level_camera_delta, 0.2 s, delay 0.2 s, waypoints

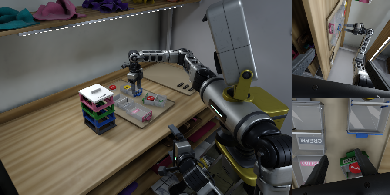R -54 651 1134, 5 100 -3, 42 0 91, 58. L 105 592 629, -24 17 96, -4 -99 17, 110. Base. Camera 738, 0 53 85, 100 -1 0

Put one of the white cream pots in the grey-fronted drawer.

R372500509512517521500 L500500500500500500500 B500500500
